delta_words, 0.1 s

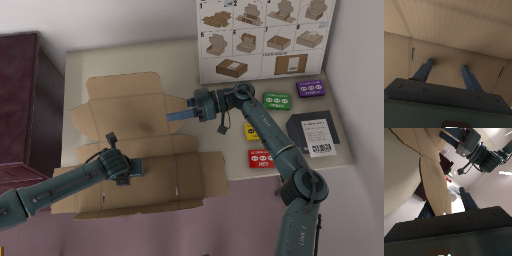R -69 782 375, -98 9 -18, 9 -62 -78, 54. L -201 913 236, -2 99 17, 100 0 9, 70. Base. Camera 1709, -1 92 38, 100 1 0

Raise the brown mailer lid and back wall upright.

R right 1 up 14 near 20 tipaway 12 ccw 6 tipright 8 close 16 L down 9 tipaway 0 open 1 B500500500
